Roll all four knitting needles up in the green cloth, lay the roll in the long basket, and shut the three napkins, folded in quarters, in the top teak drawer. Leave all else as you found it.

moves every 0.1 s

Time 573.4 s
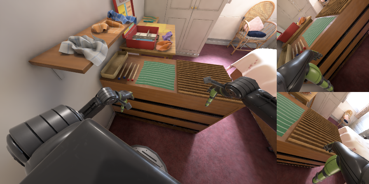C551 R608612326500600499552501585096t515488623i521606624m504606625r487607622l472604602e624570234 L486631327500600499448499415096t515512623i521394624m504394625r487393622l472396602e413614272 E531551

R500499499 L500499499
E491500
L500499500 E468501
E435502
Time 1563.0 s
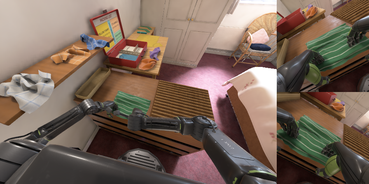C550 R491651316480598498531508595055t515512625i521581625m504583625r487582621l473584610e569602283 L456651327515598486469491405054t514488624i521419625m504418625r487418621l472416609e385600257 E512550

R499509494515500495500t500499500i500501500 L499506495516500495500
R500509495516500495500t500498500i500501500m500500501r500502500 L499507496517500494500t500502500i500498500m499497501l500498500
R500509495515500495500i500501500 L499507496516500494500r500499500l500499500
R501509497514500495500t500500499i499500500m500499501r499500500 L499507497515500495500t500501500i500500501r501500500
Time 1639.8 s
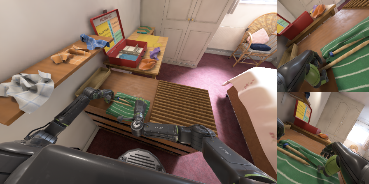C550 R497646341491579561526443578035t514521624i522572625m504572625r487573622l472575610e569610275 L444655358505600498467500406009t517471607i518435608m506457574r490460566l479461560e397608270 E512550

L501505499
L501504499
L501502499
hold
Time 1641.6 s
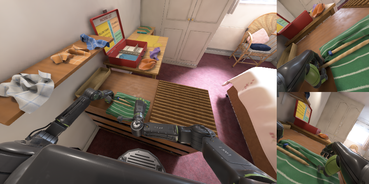C550 R497646341491579561526443578035t514521624i522572625m504572625r487573622l472575610e569610275 L444657358505600498467500406001t518466606i519444607m506457569r490460561l479460555e398609270 E512550

Lm500500497r500500497l500500498
Lm500500497r500500497l500500498
hold
Lm500500497r500499498l500499498
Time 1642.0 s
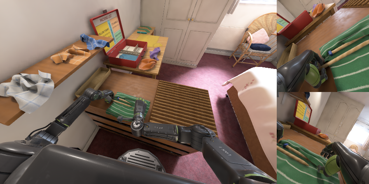C550 R497646341491579561526443578035t514521624i522572625m504572625r487573622l472575610e569610275 L444657358505600498467500406000t518466606i519444607m506457566r491460558l479460553e398609270 E512550

hold
hold
L500496499m500499499r499499499l500499499
L500494498
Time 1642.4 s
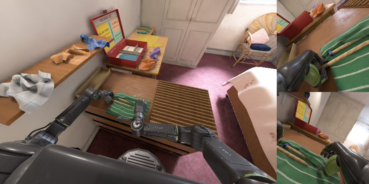C550 R497646341491579561526443578035t514521624i522572625m504572625r487573622l472575610e569610275 L444657358505600498467500406001t518466606i519444607m506456563r490459557l479459552e397609270 E512550

L499492498
L499491498m500499499r500498499
L499492498
L499494497
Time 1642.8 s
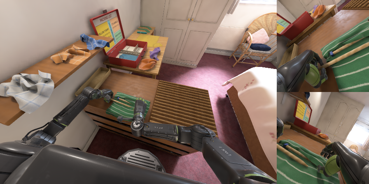C550 R497646341491579561526443578035t514521624i522572625m504572625r487573622l472575610e569610275 L444654358505600498467500406001t518466606i519444607m506455562r490457556l478459551e396608270 E512550

L498496496
L497498495
L496499492
L494499490
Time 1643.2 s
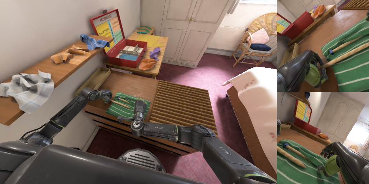C550 R497646341491579561526443578035t514521624i522572625m504572625r487573622l472575610e569610275 L442653355505600498467500406001t518466606i519444607m506455562r490457556l478459551e394607268 E512550

L494498490
L494498490
L495499491
L496499492
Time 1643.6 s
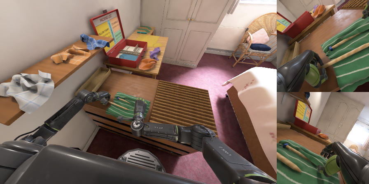C550 R497645341491579561526443578035t514521624i522572625m504572625r487573622l472575610e569610275 L439653351505600498467500406001t518466606i519444607m506455562r490457556l478459551e391605264 E512550

L497500494
L498502496
L499504497
L499506497
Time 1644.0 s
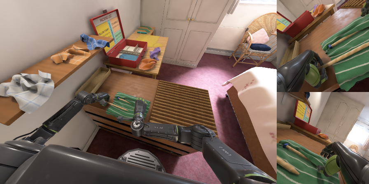C550 R497645341491579561526443578035t514521624i522572625m504572625r487573622l472575610e569610275 L438655350505600498467500406001t518466606i519444607m506455562r490457556l478459551e390604262 E512550

L499506497
L499504498
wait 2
L501499499
hold
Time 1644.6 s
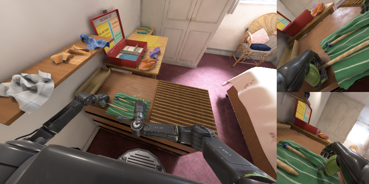C550 R497646341491579561526443578035t514521624i522572625m504572625r487573622l472575610e569610275 L438657349505600498467500406001t518466606i519444607m506455562r490457556l478459551e390605261 E512550

Lt501495497i501505498
Lt500498499i500502499
Lt500501500i500499500
Lt500504500i500497499
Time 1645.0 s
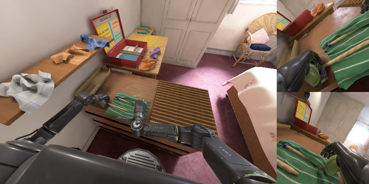C550 R497646341491579561526443578035t514521624i522572625m504572625r487573622l472575610e569610275 L438657349505600498467500406002t518466606i518443608m506455562r490457556l478459551e390605261 E512550

Li500498499
Lt500502500
Lt500502500i499494500m500501504r500502503l500500502
Lm500502507r500501503l500501503
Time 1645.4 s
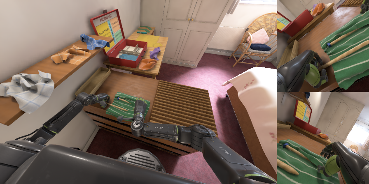C550 R497645341491579561526443578035t514521624i522572625m504572625r487573622l472575610e569610275 L438657349505600498467500406007t518470606i518439607m506455563r490457557l478459551e390605261 E512550

Li499496501m500501508r500502506l501502506
Lm500500506r500501504
L501498499m500500505l500500503
L501496499m500500502r500500502l500500502
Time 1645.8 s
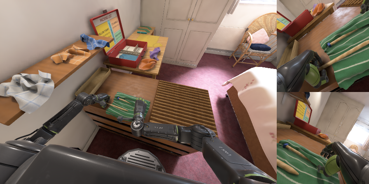C550 R497645341491579561526443578035t514521624i522572625m504572625r487573622l472575610e569610276 L438657349505600498467500406010t518471606i517435608m506457572r490459562l479460557e390605261 E512550

L501493499m500500502r500500502l500500502
L502490499r500500502
L502487500500499500500t500500501r500500502
L503488500
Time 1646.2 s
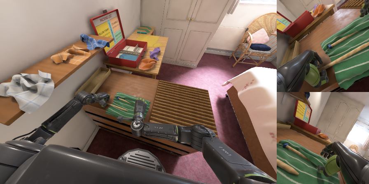C550 R497645341491579561526443578035t514521624i522572625m504572625r487573622l472575610e569610276 L438653349505600498467500405010t518471606i517435608m506457574r490459565l478461559e390604262 E512550

L504490500500499501500r500501501
L506493501500499501500
L510495502500498500500
L516497504500498499500
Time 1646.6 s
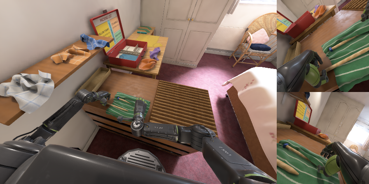C550 R497645341491579561526443578035t514521624i522572625m504572625r487573622l472575610e569610275 L441650350505600498469500405010t518471607i517435608m506457574r490460566l478461559e391605263 E512550

L521497505500498499500
L524498507500498500500
L526498508500498500500t500499499i500501499
L527498508500497500500t500499500i500501500
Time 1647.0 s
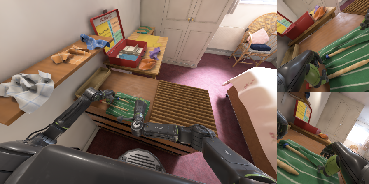C550 R497645341491579561526443578035t514521624i522572625m504572625r487573622l472575610e569610275 L449650353506600498472500404010t518471607i517435608m506457574r490460566l478461559e398610269 E512550

L528498508i500501500
L527498508500498499500t500497499i501503499m500500499r500500499
L524497507500498499500t500500499i500501500m500499500r500500501
L519498505t499500500m500500501r500500501
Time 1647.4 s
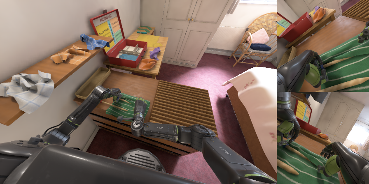C550 R497646341491579561526443578035t514521624i522572625m504572625r487573622l472575610e569610275 L462649357507600498476499403007t518469606i518437607m506457573r490460565l478461559e407614274 E512550

L515498503501499500500t500501501m500500501
L508498501
hold
hold
